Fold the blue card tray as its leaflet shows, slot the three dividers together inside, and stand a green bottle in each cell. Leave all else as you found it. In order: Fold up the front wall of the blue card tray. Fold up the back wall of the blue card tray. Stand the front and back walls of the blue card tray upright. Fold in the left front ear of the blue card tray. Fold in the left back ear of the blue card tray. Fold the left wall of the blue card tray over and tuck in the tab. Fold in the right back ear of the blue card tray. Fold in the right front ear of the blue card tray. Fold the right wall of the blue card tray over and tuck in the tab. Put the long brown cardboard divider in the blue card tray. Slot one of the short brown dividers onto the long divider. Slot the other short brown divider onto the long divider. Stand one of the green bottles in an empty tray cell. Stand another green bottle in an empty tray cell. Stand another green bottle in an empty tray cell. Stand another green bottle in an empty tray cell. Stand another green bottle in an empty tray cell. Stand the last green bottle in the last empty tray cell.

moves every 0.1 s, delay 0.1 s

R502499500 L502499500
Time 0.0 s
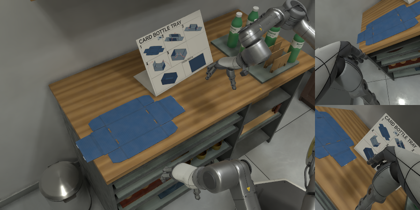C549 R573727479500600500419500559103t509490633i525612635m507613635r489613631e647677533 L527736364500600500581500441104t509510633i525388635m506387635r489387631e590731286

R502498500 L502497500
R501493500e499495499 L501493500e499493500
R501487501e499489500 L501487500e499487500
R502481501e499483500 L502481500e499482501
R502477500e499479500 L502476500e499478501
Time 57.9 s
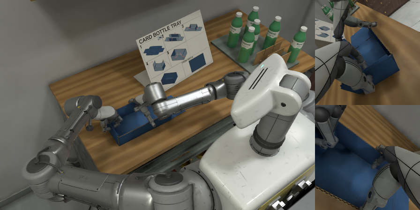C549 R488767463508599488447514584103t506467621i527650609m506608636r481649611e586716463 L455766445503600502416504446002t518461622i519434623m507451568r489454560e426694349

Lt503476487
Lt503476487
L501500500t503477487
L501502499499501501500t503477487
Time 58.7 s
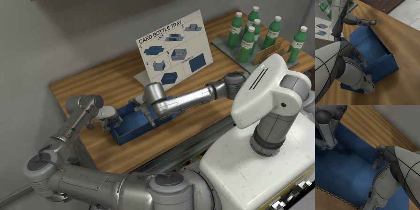C549 R488767463508599488447514584103t506467621i527650609m506608636r481649611e586716463 L454767445498600499416498445001t518460621i521435622m507451568r489454560e426693351

L504509501492500512500e505490518
L504509501492500512500t503478490i500516494
L504509501493501511500
L503509501495501507500t503478490i500513496
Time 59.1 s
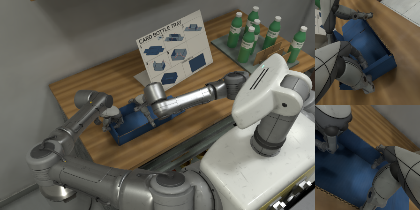C549 R488767463508599488447514584103t506467621i527650609m506608636r481649611e586716463 L454768445483598490418481446000t518461620i520438621m507451568r489454560e427688357

Lt502479492i503516491
Lt502478492
L502507500t502478493
Lt502478493
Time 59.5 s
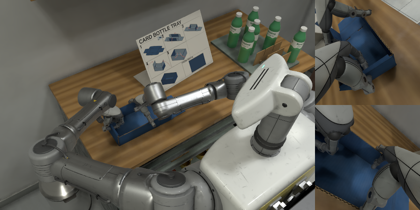C549 R488767463508599488447514584103t506467621i527650609m506608636r481649611e586716463 L454768446480597488419476447000t518461620i522439621m507451568r489454560e428688359

Lt502478493
Lt502478492
Lt502478492
Lt502478492
L502504499t502478492
L502503499t502478492
L502509499t502478492
L502515499t502478492
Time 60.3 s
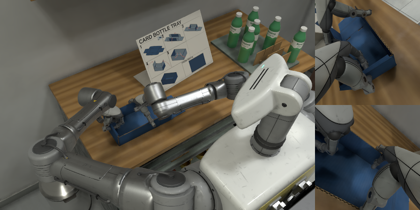C549 R488767463508599488447514584103t506467621i527650609m506608636r481649611e586716463 L454768446480597488419476447000t518461620i522439621m507451568r489454560e428687359

L502519499499501500500t502478492
L501522498500501498500t502478492i500513493
L500522497501501496500t502478492i500512495
L499521496502501494500t502477492i500510497
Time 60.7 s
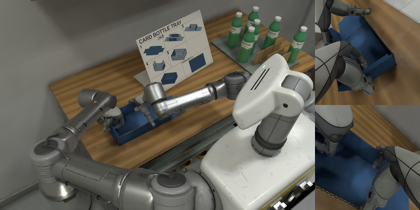C549 R488767463508599488447514584103t506467622i527650609m506608636r481649611e586716463 L454769446480597488419477447000t518463620i522442618m507450565r489454560e428689359

L498521496503500493500t502476492
L497521496502500494500t502475492
L497521495501500495500t503474492
L497522495t503474492
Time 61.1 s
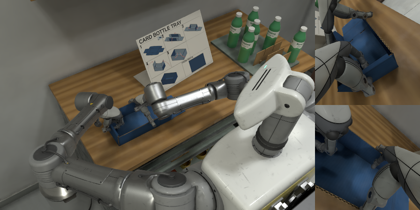C549 R488767463508599488447514584103t506467622i528650609m507608636r482649611e586716463 L455770446487599494417486446001t517465620i522445618m507450565r489454560e428691357

L497522495500500496500t503474491
Lt503474491
Lt503474491
Lt503474491
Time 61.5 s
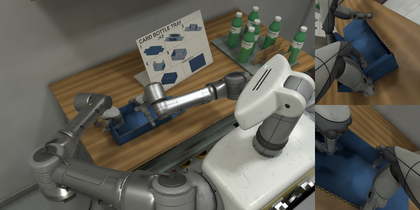C549 R488767463508599488447514584103t506467622i528650609m507608636r482649611e585716463 L455770446488599495417487446001t517465621i522445618m507450565r489454560e428692356

Lt502476492i499506497
L496523495t502479494i499503499
L496523495501500495500t502481495i499501500
Lt502483496i500499500
L495523495501499495500t501484497i499498501
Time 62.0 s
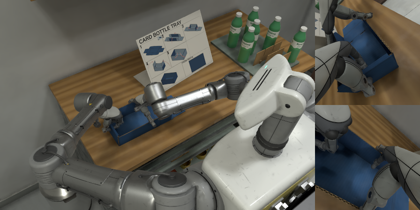C549 R488767463508599488447514584103t506467622i528650609m507608636r482649611e585716463 L455770446489599495416488447002t517466621i521445618m507450564r489454560e428692356

L495523494500499495500t501485497i499498501
L495523494t502485497i500499501
Lt502485497i500499501
Lt502485497
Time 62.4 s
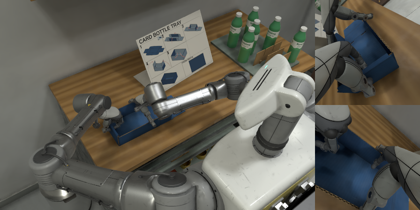C549 R488767463508599488447514584103t506467622i528650609m507608636r482649611e585716463 L455770447490599497416490447004t517467621i520442619m507451564r489454560e428692355

Lt502485497
Lt502486497
L496521494t502483497i500503499
L496515494498499498500t503476493i502510495m500501505r500500501
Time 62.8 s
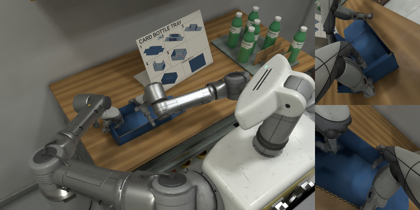C549 R488767463508599488447514584103t506467622i528650609m507608636r482649611e585716463 L455770447490599497416490447005t517467621i520440620m507451564r489454560e428692355

L496508495498499499500t503472491i502513493
L497503495498499499500t503473490m500501504
L498500496498499499500t503474489r500500499
L498500496t503475489
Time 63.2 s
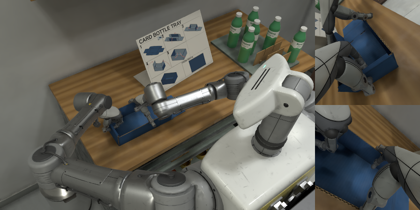C549 R488767463508599488447514584103t506467622i528650609m507608636r482649612e586716463 L455769446488599494416487447001t517464623i520444619m507450566r489454561e427691356

Rt500500501i501499502r501502500 L499500497t502476489i502511493
Ri501496505r502500501 L499500497501500498500t502476488m500502501e499499498
Rt500500501i502496505r502499502 L499500497502500496500t502477488i501511492e499500497
Rt500501501i501495506r502497503 L498500497503499493500t503477488
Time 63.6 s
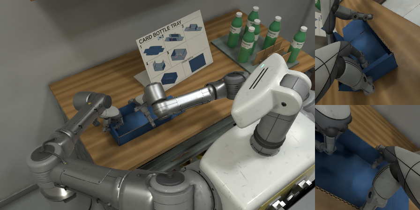C549 R488768463508599489447514584103t506469623i528653607m507608636r482654609e586716463 L455769446488599494416487447001t517463623i524442620m507450567r489454560e427690355

Rt500501500i501492508r501496504 L497499497505499491500t503477488
Rt500501500i499489511r500494506 L497499497507500489500t503476488
L497499497507500489500t503476488
Rt500500501i498495505r498498502 L497500497t503476488
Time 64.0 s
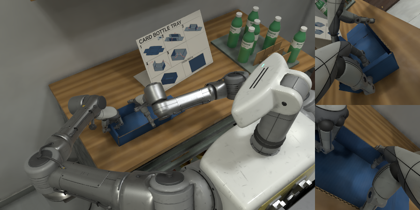C549 R488768463507599489447513584103t506468622i530653607m508608636r483653609e586716463 L455768446499600500416499446001t517463623i524443620m507449567r489454560e426693351

Ri497494505r498497503 L497500498501499496500t504476488
Ri497493506r498496504 L498501498t504476488
Rt500501500i497490509r498494506 Lt504476487i498512491
Ri499494506r499492507
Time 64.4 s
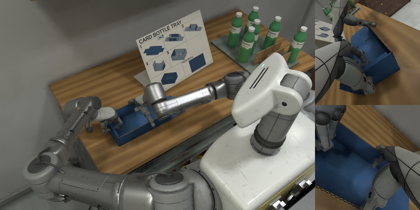C549 R488768463508599488447514583103t506471625i528652608m507610635r482654608e586716463 L455768446504600504416506446001t517463624i524443620m507449567r489454560e426694349

Ri500496505r499491508 L498506498
L497511497
L497514497499500499500t505476488i501511493
L496518497499500500500t503476488i501510493
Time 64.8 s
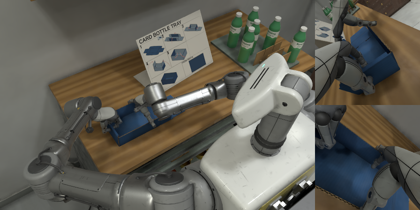C549 R488768463508599489447514583103t506467621i528653607m507609635r481651610e586716463 L455768446504600504416505446001t517463623i521443620m507449567r489454560e426695350

Rt500500501i500494506r501500500 L496520497498500501500t503475488
Ri500491508r502500501 L496522497498499501500t503475489
Rt500500501i500489510r502498503 L496523496t503475489
Rt500501500i500491509r501496505 L495523496498500498500t503475489i502509495
